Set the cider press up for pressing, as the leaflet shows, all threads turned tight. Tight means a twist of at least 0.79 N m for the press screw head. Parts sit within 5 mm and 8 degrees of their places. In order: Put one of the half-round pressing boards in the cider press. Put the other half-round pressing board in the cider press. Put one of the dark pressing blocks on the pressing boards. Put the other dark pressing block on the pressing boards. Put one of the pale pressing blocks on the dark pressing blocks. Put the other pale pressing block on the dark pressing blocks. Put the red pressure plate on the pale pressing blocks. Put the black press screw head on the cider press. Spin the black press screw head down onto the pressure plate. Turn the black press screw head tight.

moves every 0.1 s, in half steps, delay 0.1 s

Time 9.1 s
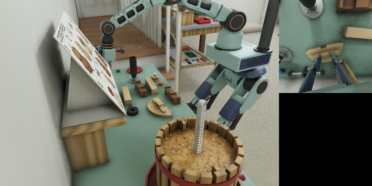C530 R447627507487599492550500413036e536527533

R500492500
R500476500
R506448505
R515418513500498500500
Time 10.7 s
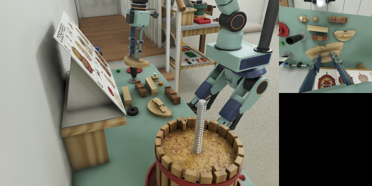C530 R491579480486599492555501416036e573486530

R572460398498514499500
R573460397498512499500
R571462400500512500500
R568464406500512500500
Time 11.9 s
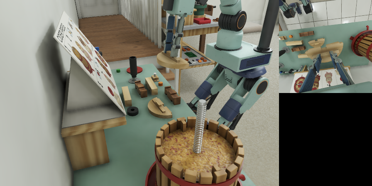C530 R523562435486599494538500407036e583486512

hold
B500501500
B502503499
B504507499
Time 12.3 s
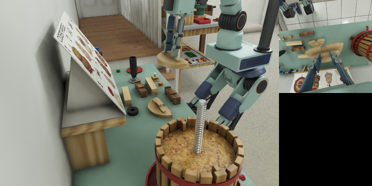C530 R523562435486599494538500408036e583486512

B505511498
B507515497
B509518497
B510522497
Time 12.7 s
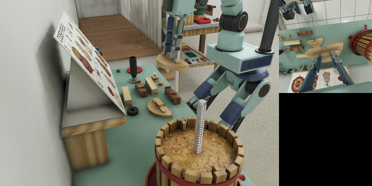C530 R522562430485599494537500407036e582486507

B511525496
B513527495
B515529494
B516532494
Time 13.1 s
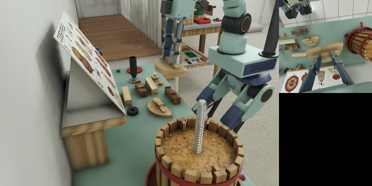C530 R519562419485599494536500407036e581486496

B516534494
B517535494
B518536494
B518537494
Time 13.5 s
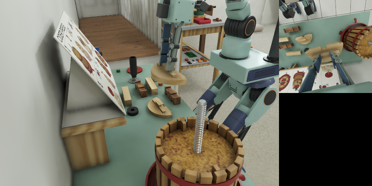C530 R515562404485599494534500406036e578486480

B518538493
B518538493
B518538493
B518537494
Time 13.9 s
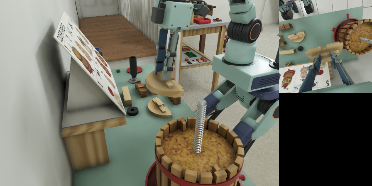C530 R510562388485599495532500405036e575486463

B518537494
B517535494
B516533494
B515531494
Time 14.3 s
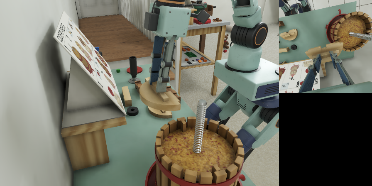C530 R505563373485599495531500405036e572486446

B514529495
B513526495
B511524496
B509520496
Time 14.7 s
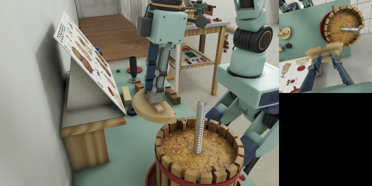C530 R501563361485599495529500404036e569486433

B508517497
B507513498
B505510498
B503506499
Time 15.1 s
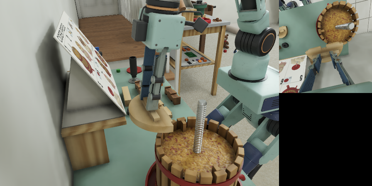C530 R499563354485599495528500404036e567486425

hold
hold
hold
R503488497
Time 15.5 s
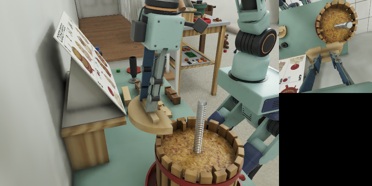C530 R499562353485599495528500404036e566486423

R508476491
R524472476500502500500
R538478459500504500500
R547500446
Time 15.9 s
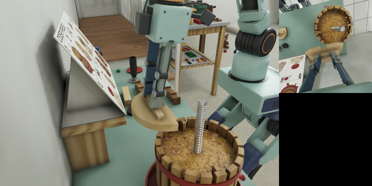C530 R502558350485599495527500404036e567486422

R548522444500504500500
R539532455
R530530468500502500500
R518520479
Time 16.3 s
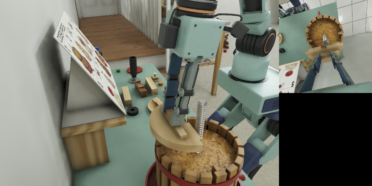C530 R512562339485599497525500403036e569487416

R512512486
R505506494
hold
hold
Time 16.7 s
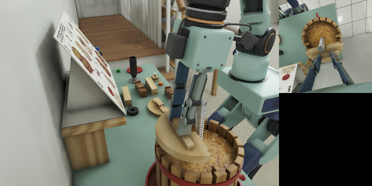C530 R514565336485599496525500403036e569488414

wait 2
R507506504
R513514506498500499500
R516518506
R515518507
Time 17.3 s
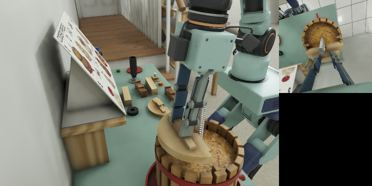C530 R515567337485599496525500403036e570487415

R510518504501500498500
R504518501
R500522500
R500522500
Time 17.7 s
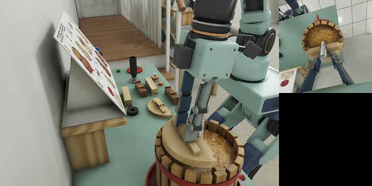C530 R518571338486599496525500403036e570487416

R502526501
R500528500
R500524500
R500516500
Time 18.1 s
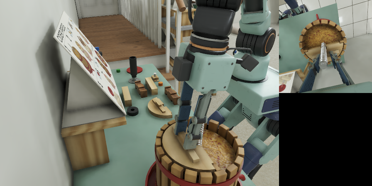C530 R518577338486599496524500403036e570487415

hold
hold
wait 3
R500500500498500499522
hold
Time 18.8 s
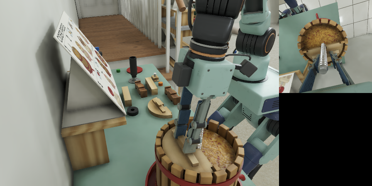C530 R518579338486599496525500403036e569488415

R500500500500500500500
hold
hold
R500500500
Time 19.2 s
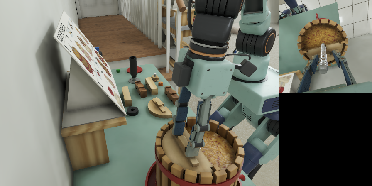C530 R518579338486599496525500403058e569488415

R500492500
R500476500
R493460508500504500500
R481448516500512500500
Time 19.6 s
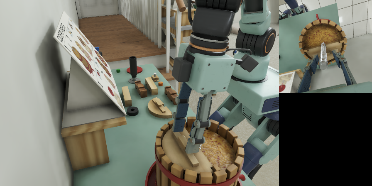C530 R518575338486599496524500403058e570487415

R464450538500520497500
R450464570501526496500
R450488600501524496500
R469514616501512496500
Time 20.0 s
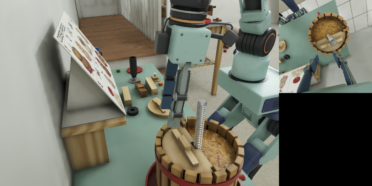C530 R509566350487599499509500400058e570485419

R486532623501500496500
R499542623501492496500
R507546620500488497500
R511550618501486498500
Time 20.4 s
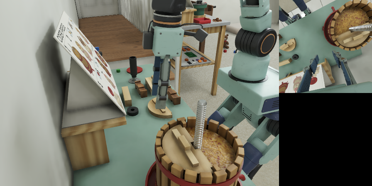C530 R507574376490600498510499400058e575480432

R509552618503486497500
R507552620504486495500
R507552620504486495500
R507550620503488497500
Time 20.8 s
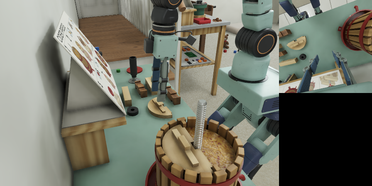C530 R509585402493600498520499402058e582476441

R507550617501488496500
R506552619502488494500
R507552614504488495500
R508550607504490495500
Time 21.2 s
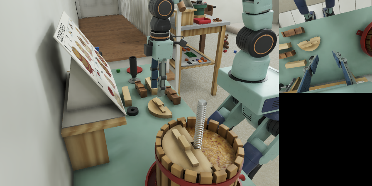C530 R510597428496600498529499404058e583475446

R508542592504492495500
R504536575504494495500
R502526552
R504516532
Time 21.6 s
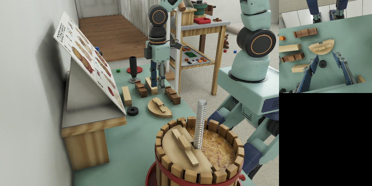C530 R512606447499600499535499406058e578477450

R503508518503498500500
hold
R499500502501500498500
R498500499
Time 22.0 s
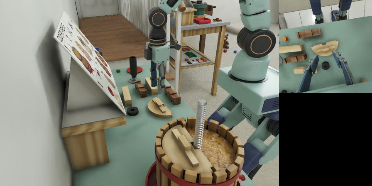C530 R512607450500600500535500406058e577477451

hold
hold
hold
R503516500
R503532500
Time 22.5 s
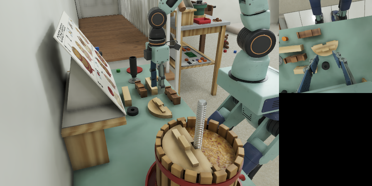C530 R512607450500600500535500406058e576477451

R504548498500502500500
R504556498
R506560500
R502552501
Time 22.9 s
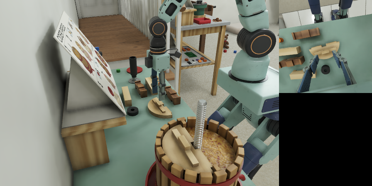C530 R513617450500600500534500406058e569480451

R500540500
R500526500
R500512500
hold
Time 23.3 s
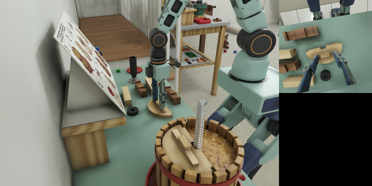C530 R513626450500600500534500406058e562483451

hold
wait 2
R500500500500500500460
R500500500500500500460
R500500500500500500460
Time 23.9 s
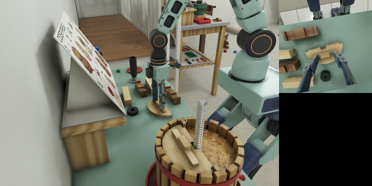C530 R513627450500600500534500406057e562484451

R500500500500500500460
R502500501500500500463
hold
R500500500
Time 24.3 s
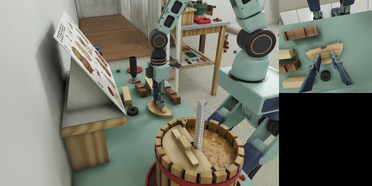C530 R513626450500600500534500406036e562484451

hold
R500492500
R500478500
R500452494500496500500
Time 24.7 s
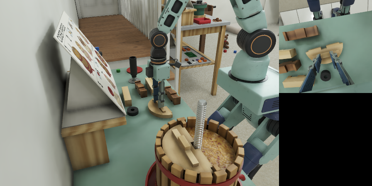C530 R513625450500600500534500406036e563483451

R500424487500486500500
R505404470500472500500
R508394448500452500500
R509398431500434500500
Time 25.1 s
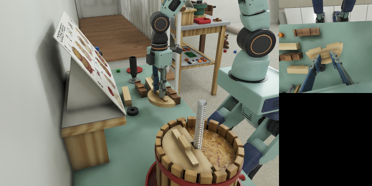C530 R514608445500600500549500413036e575478450

R511406420501422498500
R511418414501416498500
R510430409498412499500
R512444410498410499500
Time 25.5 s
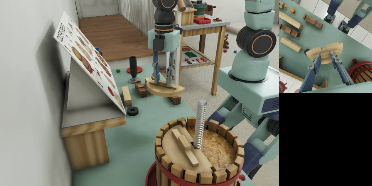C530 R516588428499600501589501455036e589474447

R512454413498410499500
R514458414500412500500
R518456415500412500500
R522452416500412500500
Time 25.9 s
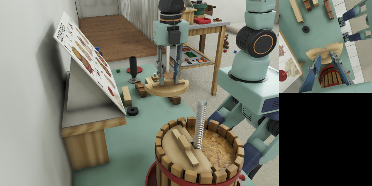C530 R519578409500600500598500522036e592474445

R528450416498412499500
R534452421498412499500
R539456425500412500500
R543460423500412500500
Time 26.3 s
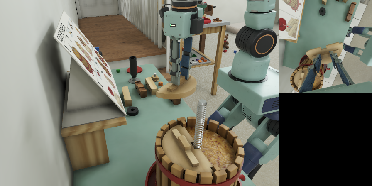C530 R526567391500600500562500578036e593474443

R547466419500412500500
R543478408498416499500
R539494394500424497500e446512474
R529508387500440497500e426522463
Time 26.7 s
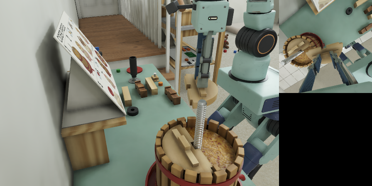C530 R535561372500600500501500600036e591474440

R513516390498462499500e424528453
R503518402497478500500
R494516421
R492512445
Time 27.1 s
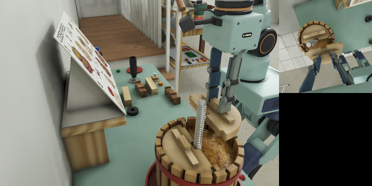C530 R538564349501600501474499597036e574480429

R492508467497504500500
R493504483
hold
hold
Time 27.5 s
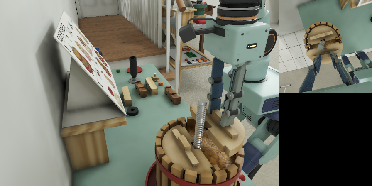C530 R536566343501600500476500597036e569484423

hold
hold
hold
R494508498
R488518495502502501500
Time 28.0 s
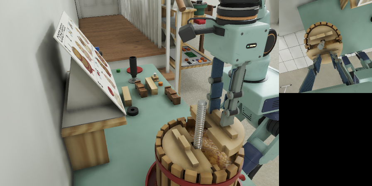C530 R536566343501600500476500597036e569484423

R487524497
R491524498
R496522499
R498522499
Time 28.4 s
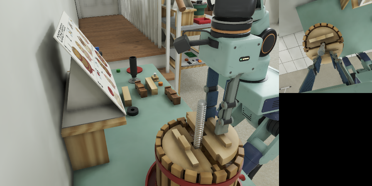C530 R534571342501600501477500597036e567486422

R500528500
R500534500
R500528500
R500518500
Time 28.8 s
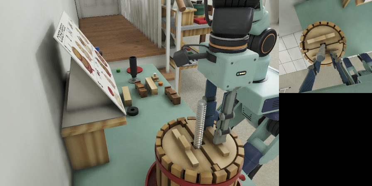C530 R534578342501600501477500597036e565487421

hold
hold
hold
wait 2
R500500500500500500522
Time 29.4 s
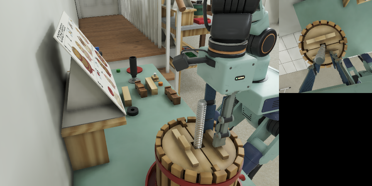C530 R534579342501600500477500597036e565487421

hold
hold
R500500500
hold
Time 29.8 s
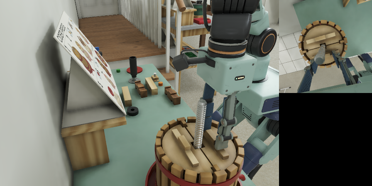C530 R534579342501600500477500597058e565487421

hold
R500492500
R500478500
R503462505
R510450519
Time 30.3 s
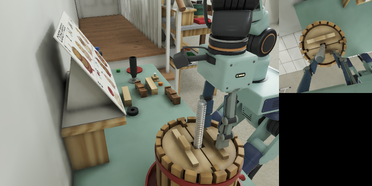C530 R534577342501600500477500597058e565487421

R517450544500504500500
R523462581500514500500
R516484607500534500500
R499508618501556498500
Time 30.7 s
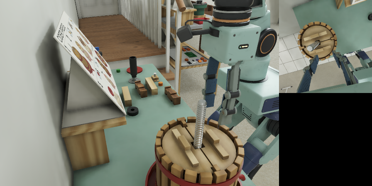C530 R537567352500600500481500598058e574480430

R481528616501574498500
R470538611501584498500
R465544607501586498500
R462548602501586498500
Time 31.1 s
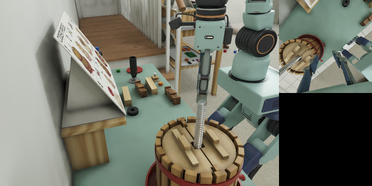C530 R534572377500600499533501594058e589474440

R463550603500586500500
R465550605502586501500
R468550607503586500500
R471548610503586500500
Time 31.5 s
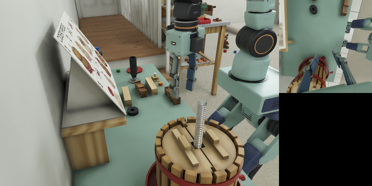C530 R527583400500600499584500554058e592474444

R478546614502586501500
R486542614502586501500
R491536617502586501500
R497532619502586501500
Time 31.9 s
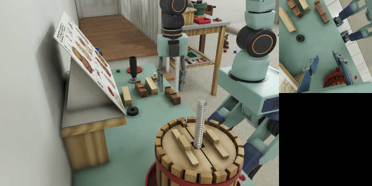C530 R522593424500600499600499490058e591474447

R504524620502586501500
R510518623502586501500
R518516616502580501500
R524520603501570498500
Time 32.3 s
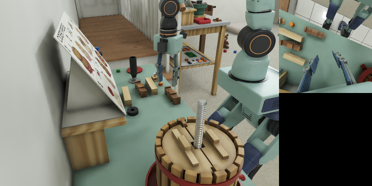C530 R522599451500600499572499431058e591474450

R530522584501558498500
R529526565503542500500
R523522544503526500500
R515516526503516500500
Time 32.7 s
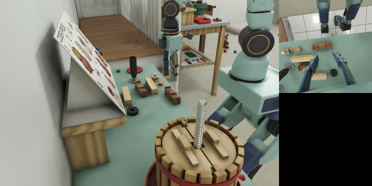C530 R528604470500600499535499406058e591474453

R508510512
R503504505501502498500
hold
R500500500500500500500
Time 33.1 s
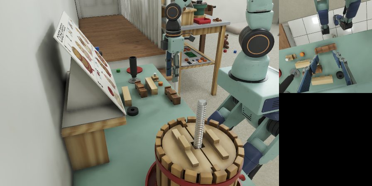C530 R531606473500600500527500404058e589474454

hold
hold
hold
R501514498
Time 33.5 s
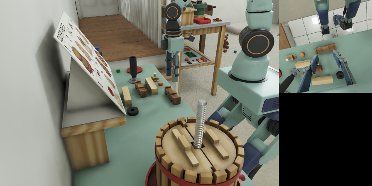C530 R531606473500600500527500404058e589474454

R504532498
R504548498
R506556500
R503558500
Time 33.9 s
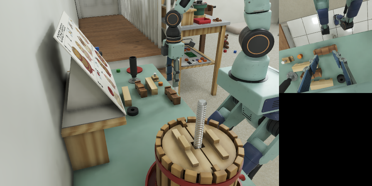C530 R531614473500600500527500404058e585475455

R501552498
R501538498
R500526500
R499512502
